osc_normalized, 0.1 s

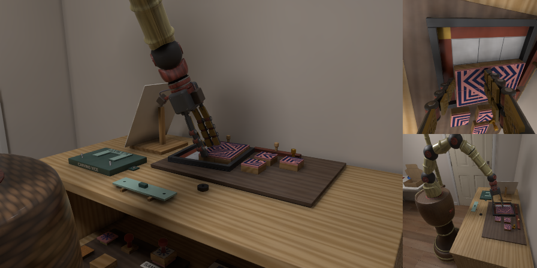R 681 144 61, 32 -22 -92, 91 33 24, 54. Base. Camera 14 -480 319, 70 68 -24, 69 -72 -1

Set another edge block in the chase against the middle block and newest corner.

[-0.007, -0.002, 0.001, 0.000, 0.000, 0.000, 0.18, 0.000, 0.000, 0.000]
